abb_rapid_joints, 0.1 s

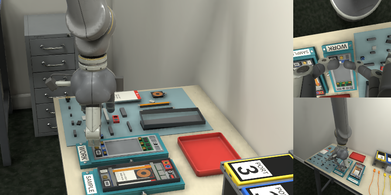R joints 41 54 0 112 -4 16 -111, 416 -305 43, 0 0 -100, 39 92 0, 8, tips 0 -18 157, 30 121 160, 0 13 157, -30 124 157. Torso joints 913. Base. Camera 130 -1182 590, 38 81 -44, 91 -42 1
MoveAbsJ [40.5,54.0,0.0,112.2,-4.4,15.9,-111.4], vmax, fine, tool0;
g_MoveTo 8.3;
Set_thumb [0.0,-18.4,156.5];
Set_index [30.3,121.4,160.0];
Set_middle [0.0,13.2,157.3];
Set_ring [-30.3,124.0,157.5];
Set_torso [913.1];
Set_base [0.0,0.0,0.0];

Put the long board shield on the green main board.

MoveAbsJ [37.4,53.4,-1.2,114.1,0.5,14.5,-104.0], vmax, fine, tool0;
g_MoveTo 0.0;
Set_thumb [0.0,-11.4,153.5];
Set_index [30.3,121.4,159.0];
Set_middle [0.0,3.2,153.3];
Set_ring [-30.3,119.0,161.5];
